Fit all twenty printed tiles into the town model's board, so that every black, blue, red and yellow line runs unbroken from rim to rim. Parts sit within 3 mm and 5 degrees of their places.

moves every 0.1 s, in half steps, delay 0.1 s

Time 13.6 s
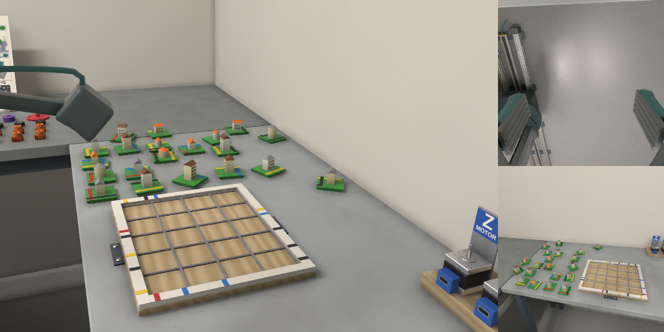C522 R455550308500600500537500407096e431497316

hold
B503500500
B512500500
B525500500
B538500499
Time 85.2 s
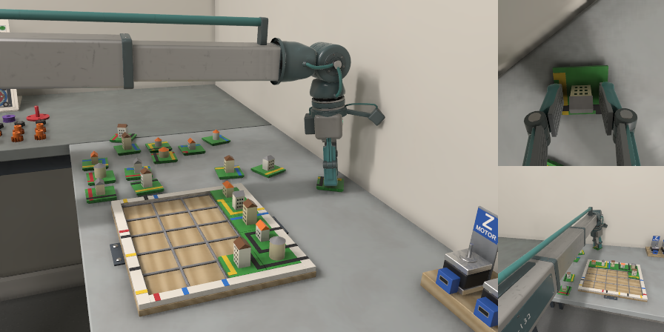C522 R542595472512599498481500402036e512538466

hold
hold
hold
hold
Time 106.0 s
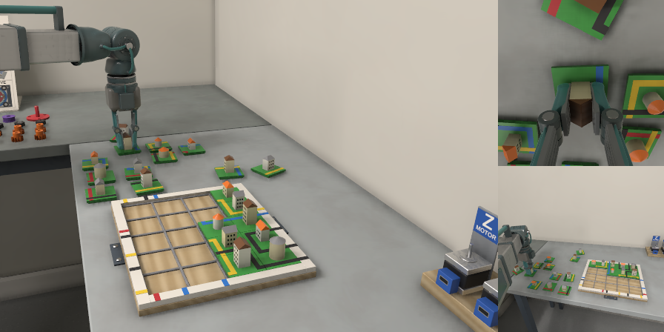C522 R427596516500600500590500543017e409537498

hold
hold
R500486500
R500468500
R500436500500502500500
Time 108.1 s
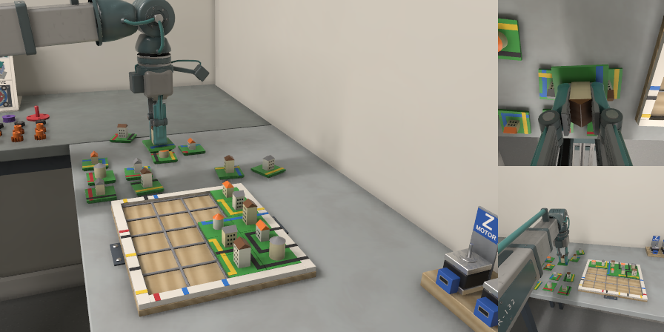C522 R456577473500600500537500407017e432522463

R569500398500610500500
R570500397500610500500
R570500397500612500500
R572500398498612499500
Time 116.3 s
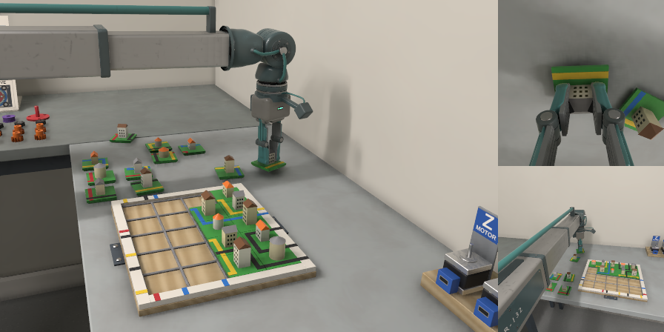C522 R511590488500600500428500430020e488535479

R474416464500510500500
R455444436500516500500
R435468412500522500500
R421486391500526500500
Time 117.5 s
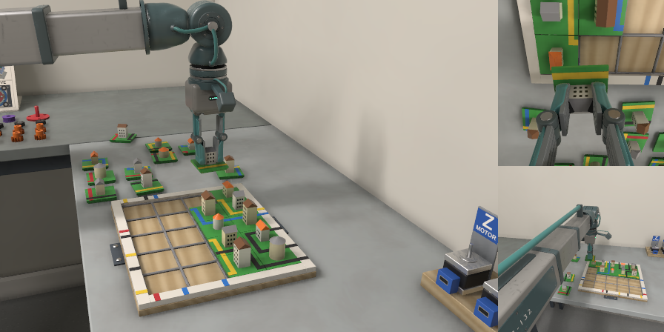C522 R481578449500600500409500459020e458522443

R482560475500506500500
R492564489
R497554496
R498534499
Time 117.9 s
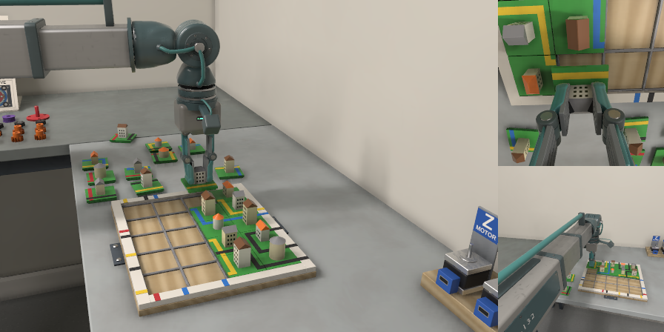C522 R478586444500600500407500463020e453528438

R500518500
hold
hold
hold
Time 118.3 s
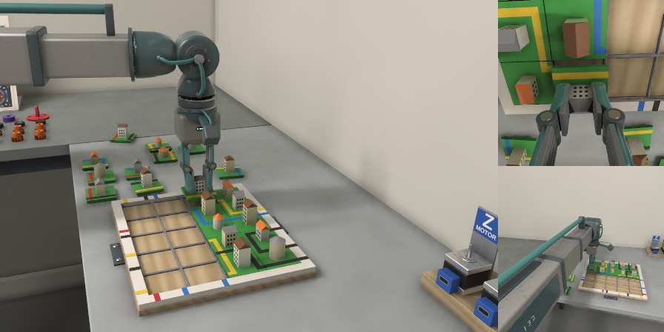C522 R478589444500600500407500463020e453532438

hold
R500506500
R500512500
R500518500
R500518500
R503514499
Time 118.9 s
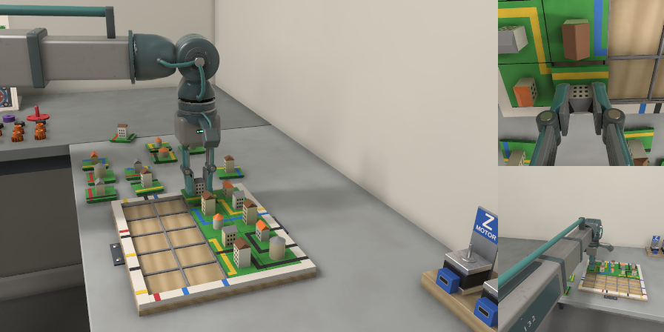C522 R478591444500600500407500463020e453533438

hold
R503508499
R502508501
hold
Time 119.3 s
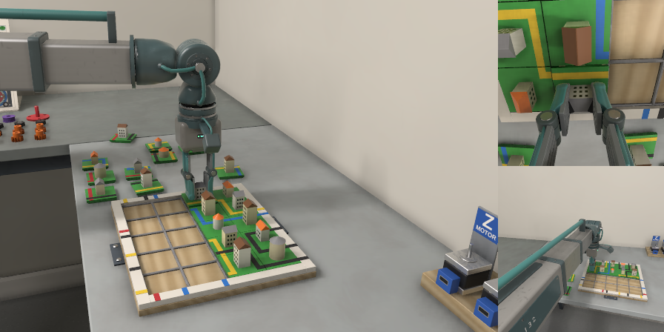C522 R478592444500600501407500463020e454535438

hold
hold
hold
R500502500500500500516
hold
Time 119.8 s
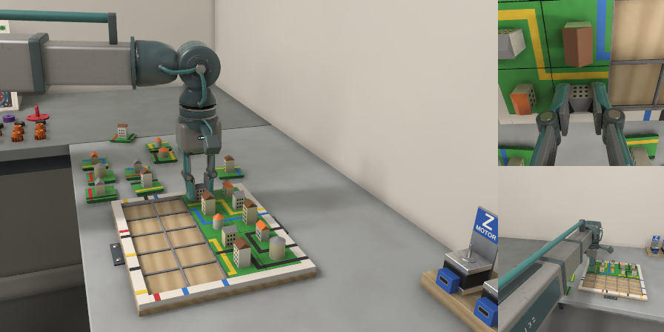C522 R478593444500600500407500463020e454535438

hold
hold
R500500500
hold
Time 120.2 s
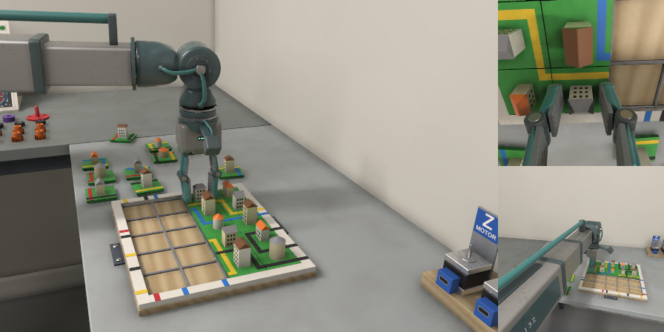C522 R478593444500600500407500463036e454536438

R500498500
R500488500
R500472500
R499448502
R496432503500498500500
R483436511500488500500
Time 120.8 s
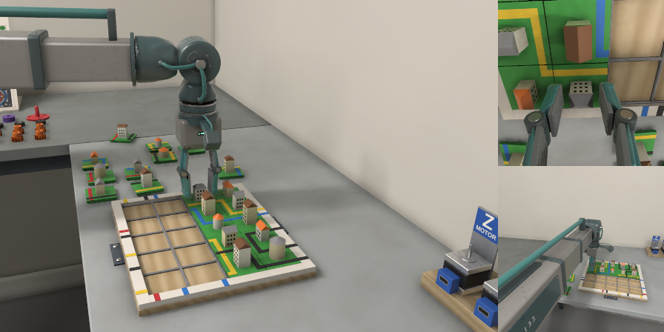C522 R478590444500600500407500463036e454533438

R466452523500476500500
R440472541500458500500
R416486557500442500500
R398496571500432500500
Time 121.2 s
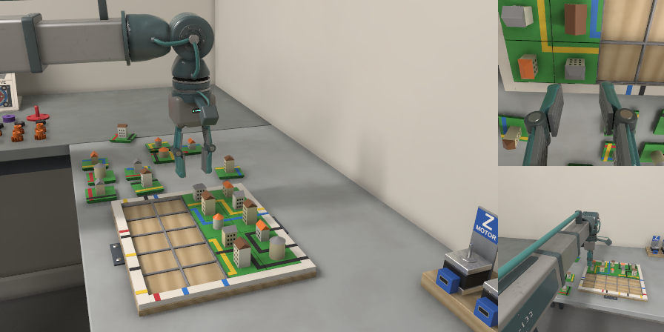C522 R474582447500600500411500454036e450526441

R385498578500426500500
R379500581500422500500
R375500584500422500500
R375500584500420500500
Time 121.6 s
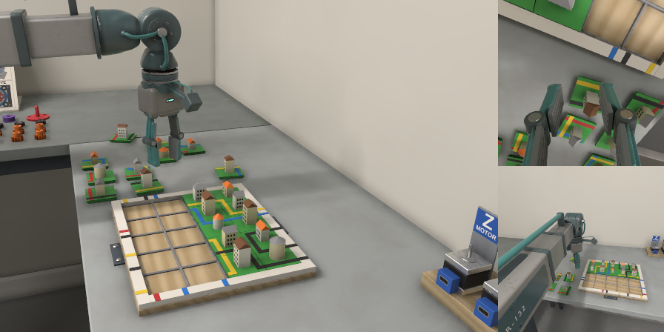C522 R458581459500600500434500425036e434525450

R374500585500422500500
R375500584500422500500
R375500584501422503500
R376500582501422503500
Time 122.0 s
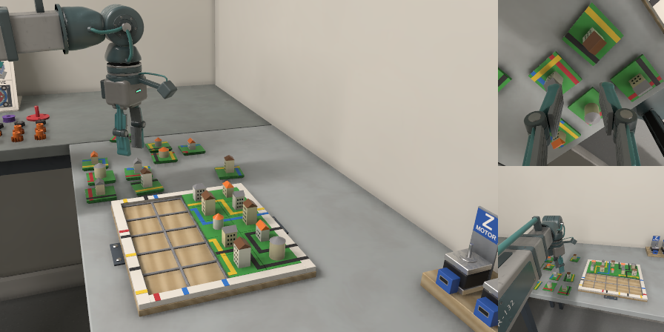C522 R439581472501600500471500404036e417525460

R380500579501422503500
R393502571500430500500
R410506559500440500500
R438514542502456501500
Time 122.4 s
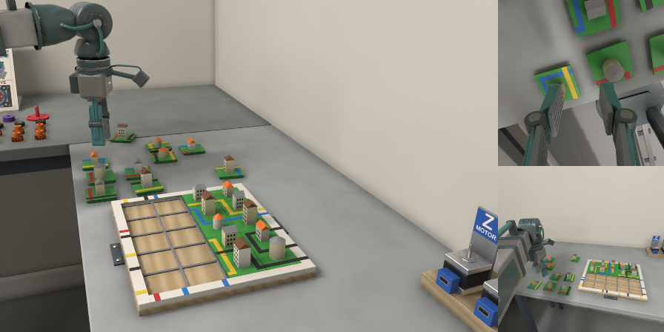C522 R421581484500600500511500401036e401525470

R461520527502472501500
R481518515
hold
hold
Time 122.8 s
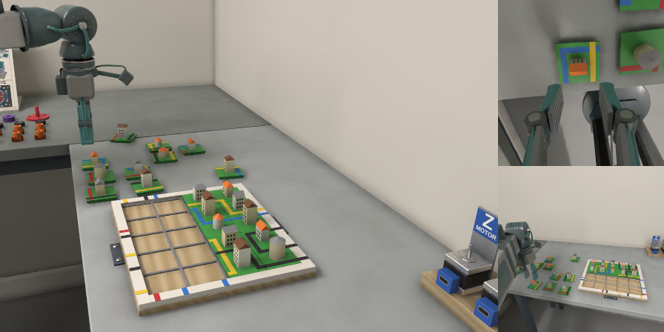C522 R413583490500600500531500405036e394527474

hold
hold
R506516501
R512532504
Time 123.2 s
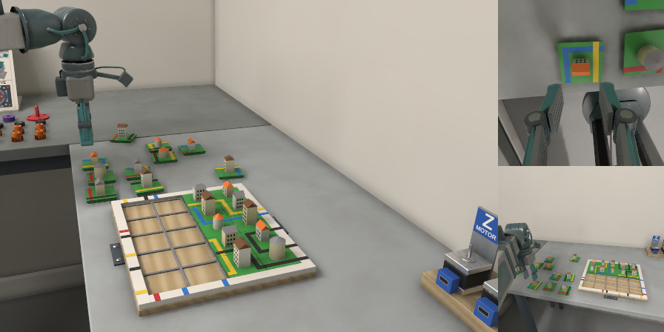C522 R413584490500600500531500405036e393528474

R518550505
R517558507
R512552504500498500500
R506542501
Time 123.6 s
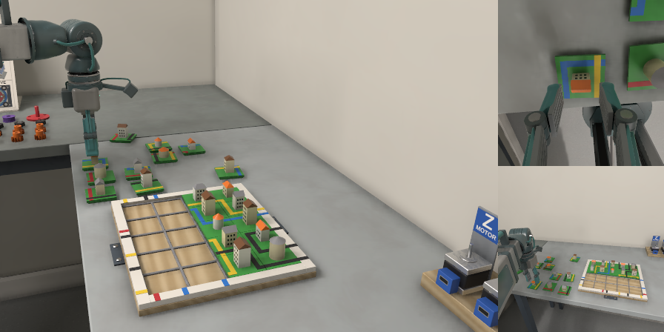C522 R415591491500600500531500405036e395533475

R503526499
R500516500
hold
hold
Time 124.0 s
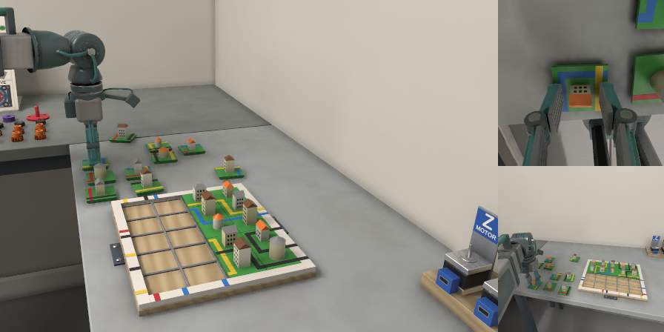C522 R415595491500600500532500405036e396537475

hold
R500500500500500500464
hold
hold
hold
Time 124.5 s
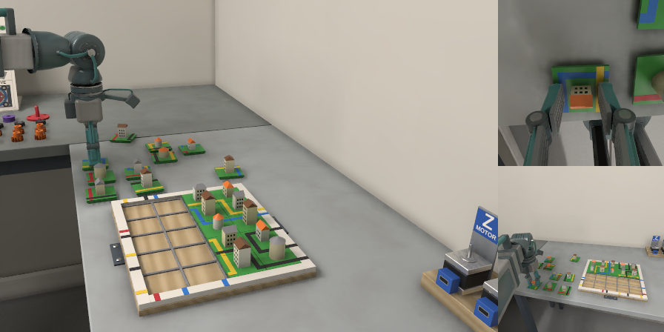C522 R415596491500600500532500405030e396537475

hold
hold
hold
hold
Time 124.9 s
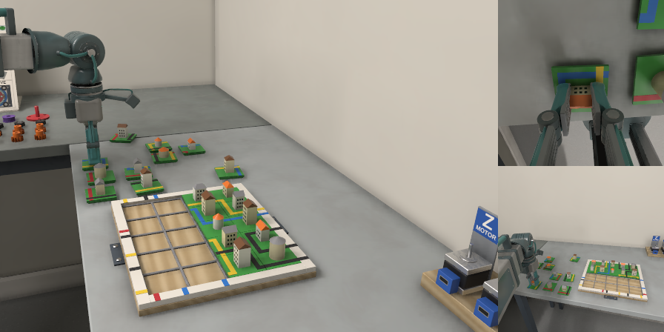C522 R415596491500600500532500405018e396537475

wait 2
R500486500
R500470500
R501438498
R505414496
R514406482
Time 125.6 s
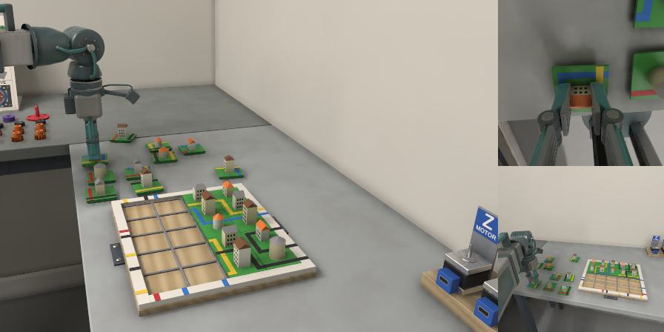C522 R415592491500600500532500405018e396534475

R526416464
R544442437
R561468414
R574486394498498499500
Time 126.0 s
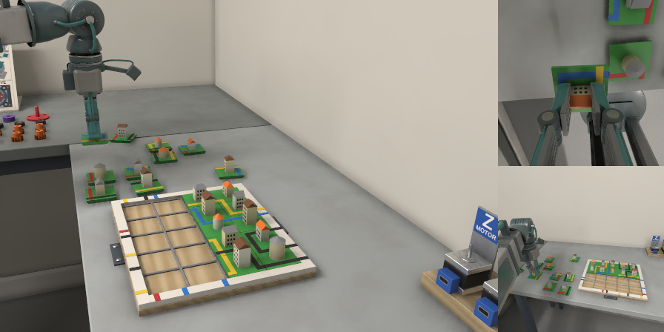C522 R418579487500600501532501405018e399524471

R582496383
R585498377498498499500
R588500375
R589500373500498500500
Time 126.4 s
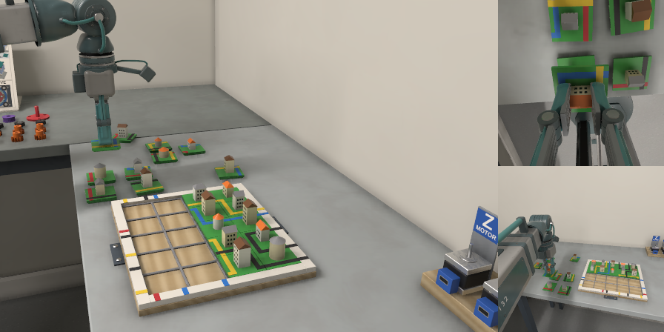C522 R430577470500600500533500406018e408522458

R589500373
R589500373498496499500
R589500373
R589500373
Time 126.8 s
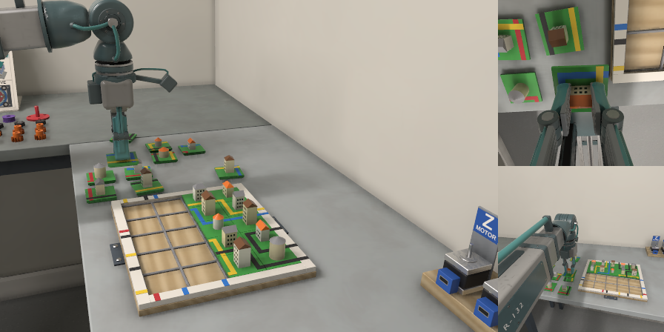C522 R443577451500600501534501406018e420522442

R589500373498498499500
R589500373
R589500373
R588500375500498500500
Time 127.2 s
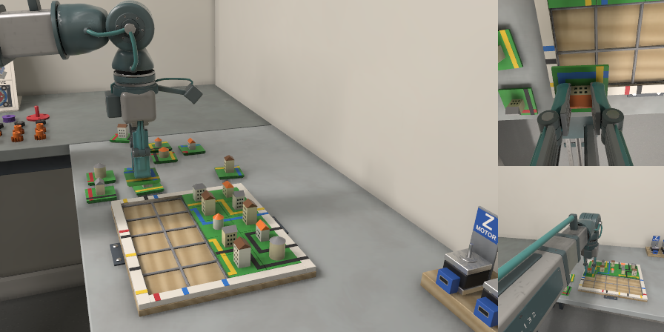C522 R456577431500600500535501406018e432522426

R588500375
R588500375
R586500374498498499500
R584500379
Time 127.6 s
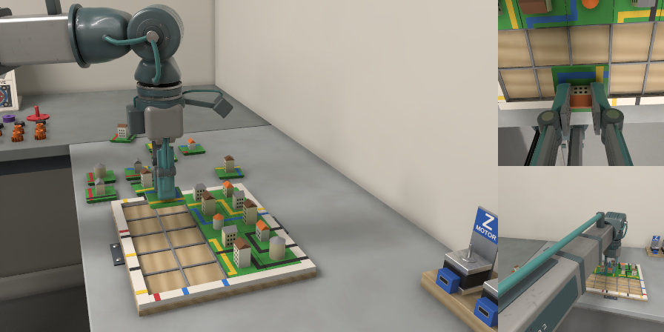C522 R470577412500600501536501407018e445522410

R577502387498498499500
R564508407
R548520430
R529542457
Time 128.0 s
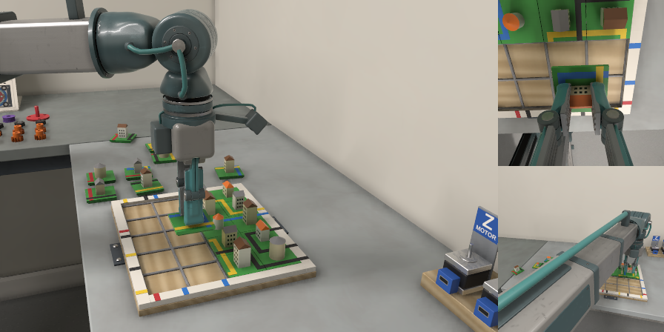C522 R481578394500600501537501407018e457522395

R516562479
R506564492500498500500
R502554496
R500534500
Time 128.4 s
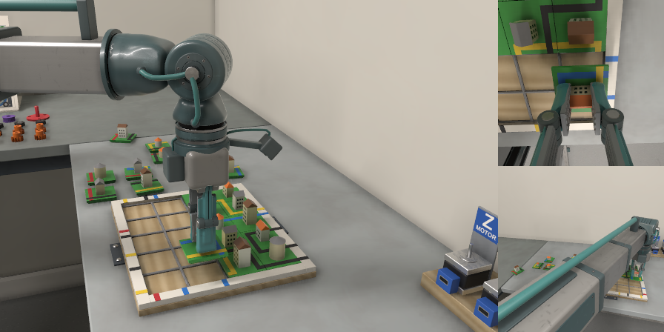C522 R485585388500600500537500407018e460529391

hold
hold
hold
hold
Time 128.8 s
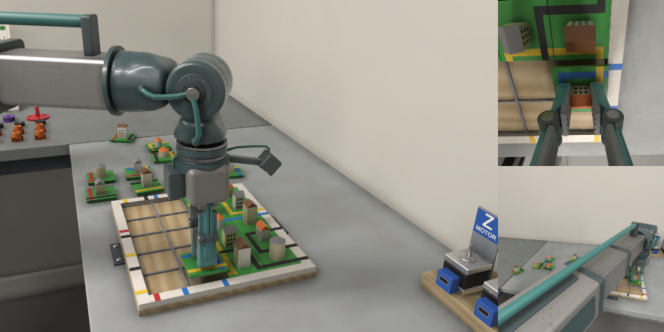C522 R485589388500600500538500407018e460532390

R500506500
R500512500
R500518500
R501518498
R501518498
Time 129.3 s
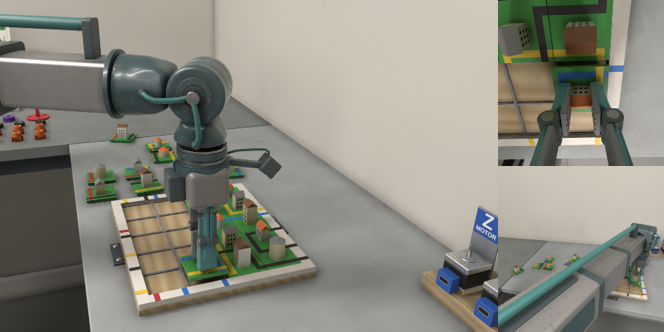C522 R485591388500600500538500407018e460533391

R504514497
R504510497
R503506499
hold
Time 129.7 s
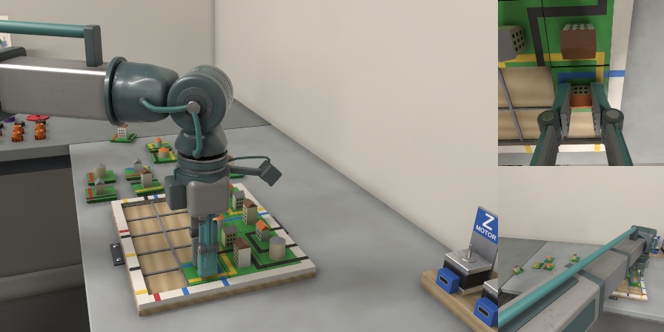C522 R485593388500600500538500407018e461535390

hold
R500502500500500500518
hold
hold
hold
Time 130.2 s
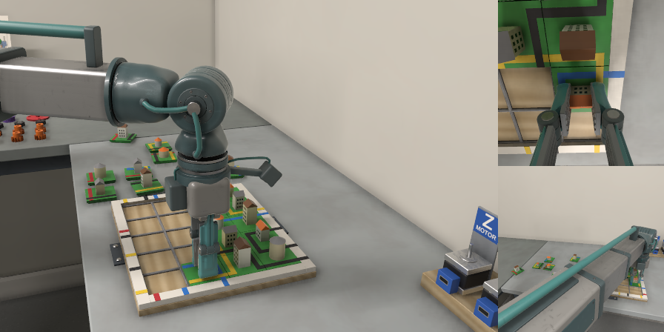C522 R486593388500600500538500407021e461536390

R500500500
hold
R500494500
R500482500
R500460500
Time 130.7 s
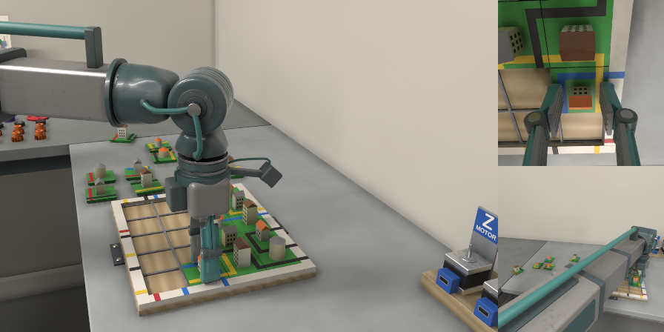C522 R486593388500600500538500407036e461536390

R499438502
R494430511500492500500
R486442527500482500500
R476462551500464500500
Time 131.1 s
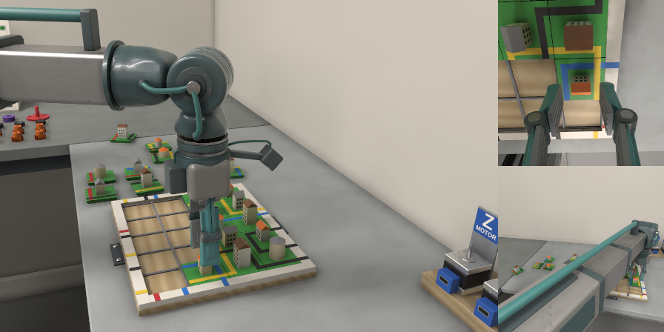C522 R485586388500600500538500408036e461529390

R462480577500446500500
R449492602500430500500
R440496620500422500500
R435498629500416500500
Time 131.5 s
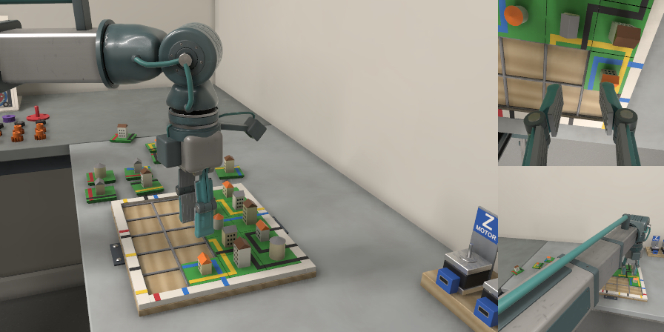C522 R481581398500600500559500419036e456525399

R433500632500416500500
R432500634500414500500
R431500636500414500500
R431500636500414500500
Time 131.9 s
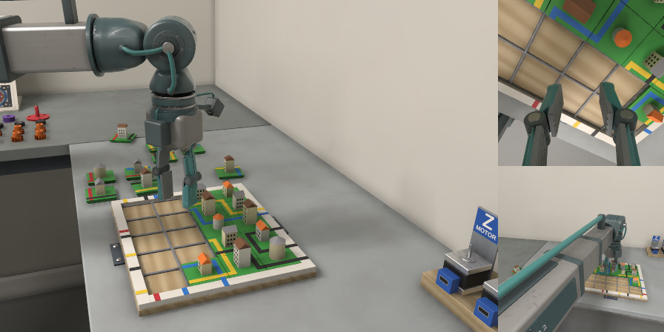C522 R471581418500600500588500452036e446525416

R431500636500414500500
R432500634502414501500
R435500633502414501500
R439502621502420501500
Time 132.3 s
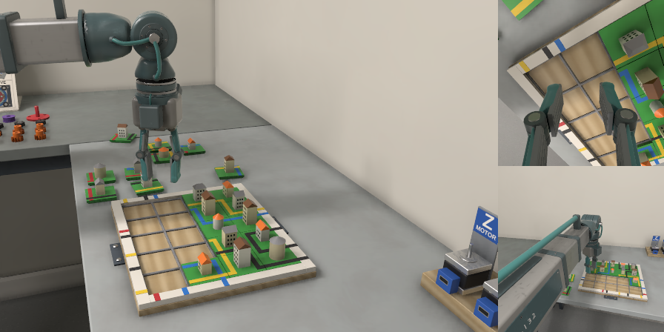C522 R461581439500600499600500496036e437525434

R447504605502428501500
R457510582502444501500
R474518554502462501500
R483520532500478500500
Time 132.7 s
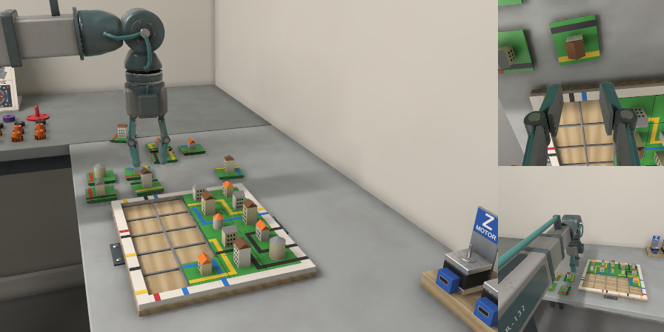C522 R453581456500600500594500535036e429526448

hold
hold
hold
hold
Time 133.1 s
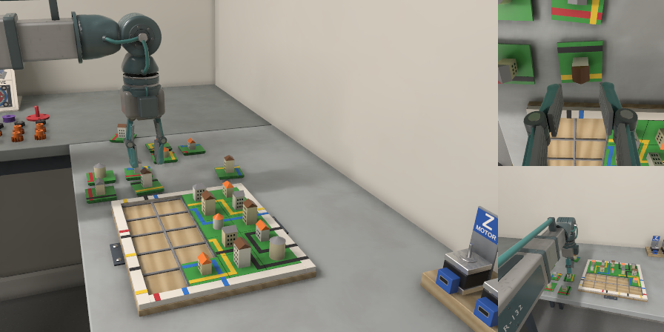C522 R451584460500600500590500544036e428528451

R497516505
R494532511
R493550517
R494558515
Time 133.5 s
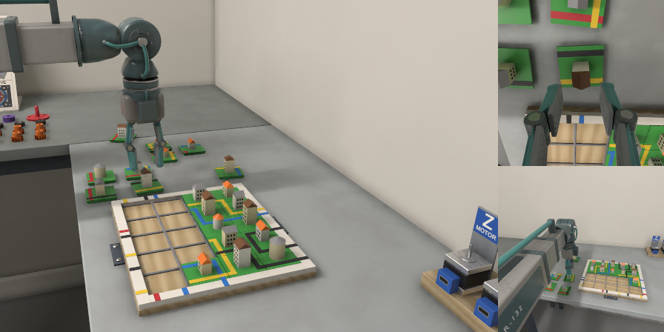C522 R450587461500600500590500544036e427529452

R496552512
R497542505
R498526504
R499516502
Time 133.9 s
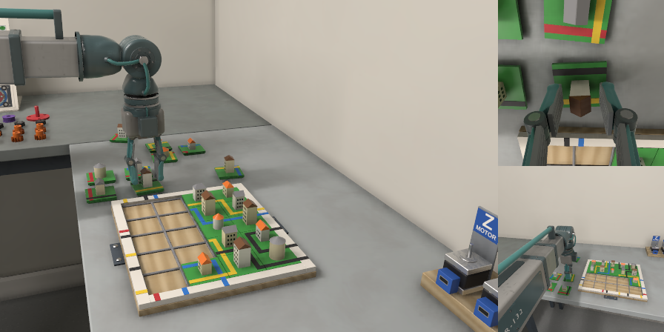C522 R450594463500600500590500544036e427536453

hold
R500502500
hold
R500500500500498500464
hold
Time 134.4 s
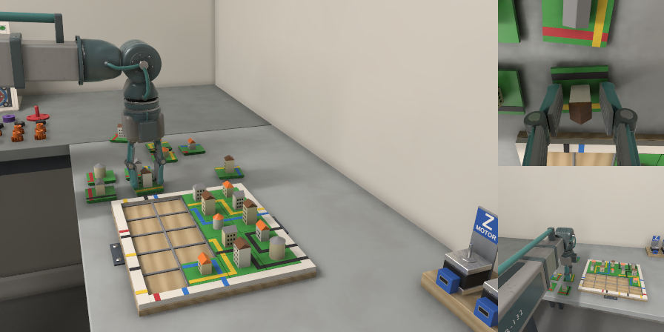C522 R450596463500600500590500544036e427537453

hold
hold
hold
hold
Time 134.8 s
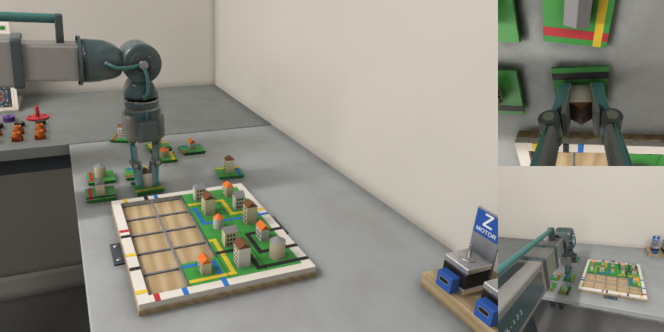C522 R450596463500600500590500545017e427537453

hold
hold
R500486500
R500468500
R501436498500502500500
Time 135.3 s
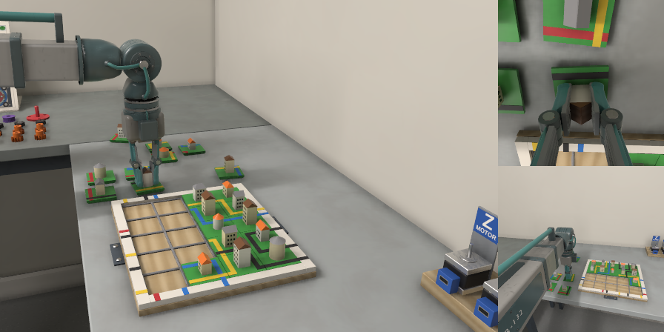C522 R450595463500600500590500545017e427537454

R500412496500506500500
R505406487500520500500
R510416476500538500500
R520444461500562500500
